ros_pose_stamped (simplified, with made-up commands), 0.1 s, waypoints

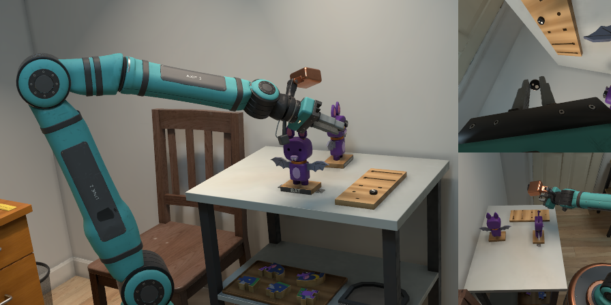R 369 -478 201, 36 -81 -46, 58 58 -58, 20. Camera -1239 -808 642, 89 36 -28, 35 -93 -10
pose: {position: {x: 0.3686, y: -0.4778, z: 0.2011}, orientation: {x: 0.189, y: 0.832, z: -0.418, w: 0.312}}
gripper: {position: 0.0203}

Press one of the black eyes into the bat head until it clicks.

pose: {position: {x: 0.3642, y: -0.4387, z: 0.2045}, orientation: {x: 0.144, y: 0.797, z: -0.405, w: 0.425}}
gripper: {position: 0.0004}
